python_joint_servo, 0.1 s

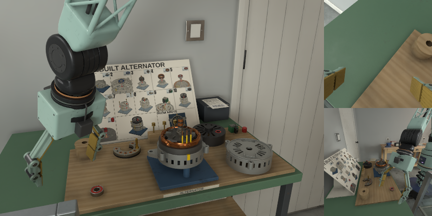R joints -35 54 83 -4 19 6, 888 591 81, 35 21 -91, 53 -85 0, 141. Torso joints 147. Camera 245 492 470, 90 -23 -36, -26 -97 -2
arm.servo_j([-0.610, 0.939, 1.452, -0.069, 0.334, 0.108])
arm.gripper.move(0.141)
torso.move(0.147)

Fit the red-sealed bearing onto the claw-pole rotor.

arm.servo_j([-0.582, 0.910, 1.514, 0.105, 0.309, -0.169])
arm.gripper.move(0.101)
